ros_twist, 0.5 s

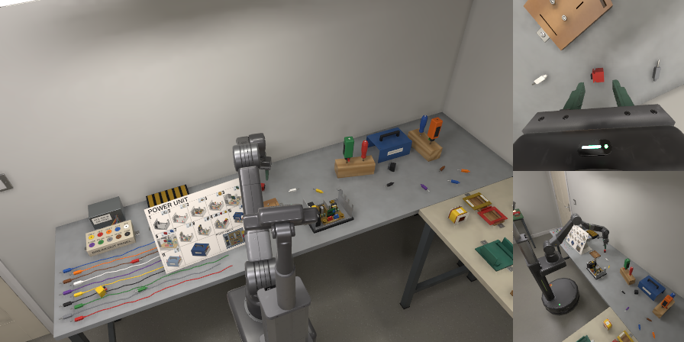R 690 -214 87, 0 0 -100, 49 87 0, 52. Base. Camera -722 204 1470, 71 -20 -67, -34 -94 -8

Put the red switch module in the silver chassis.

twist: {linear: {x: 0.000, y: -0.001, z: -0.077}, angular: {x: 0.00, y: 0.00, z: -0.02}}
gripper: {position: 0.042}
cmd_vel: {linear: {x: 0.000, y: 0.000}, angular: {z: 0.000}}
